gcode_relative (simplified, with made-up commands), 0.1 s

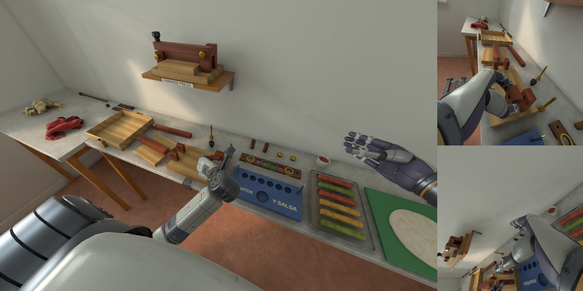R 521 -162 368, 26 96 -9, 92 -27 -27, 96, tips 15 -12 123, 21 106 124, 4 106 125, -13 107 122, -28 104 102. L 470 224 136, 74 3 -67, 4 -100 -1, 34, tips 16 -22 124, 23 -71 125, 6 -71 125, -10 -43 56, -22 -42 51. Base. Head 26 46. Camera 123 35 635, 63 30 -71, 43 -90 0

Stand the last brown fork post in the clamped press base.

T2 G91 G1 X0.3 Y1.0 Z-1.8 A0.1 B0.2 C0.4 S18.8
